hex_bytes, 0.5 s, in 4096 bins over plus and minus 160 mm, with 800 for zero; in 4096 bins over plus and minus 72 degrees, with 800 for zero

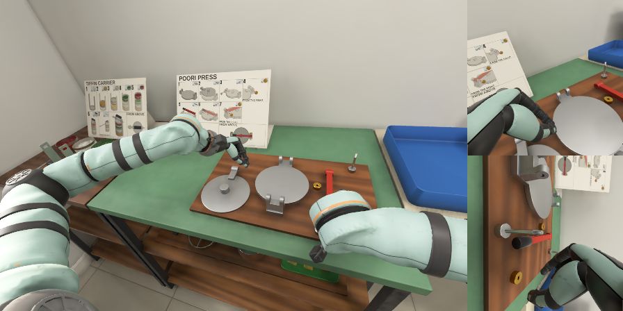R 220 404 263, 64 77 2, -1 -1 100, 18, tips 13 18 105, 13 60 106, 5 37 62. L -16 358 433, 47 86 -19, -35 -1 -93, 0, tips 13 -35 104, 14 -42 105, 5 -36 61. Base. Head 34 25. Camera 479, -8 60 80, 99 14 0

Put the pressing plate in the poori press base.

80A8037FB800800800C858008008008008008008008008003D092E78C80B7FB7F9AC07EB9DF8537CF6078638007FF819800800800800800
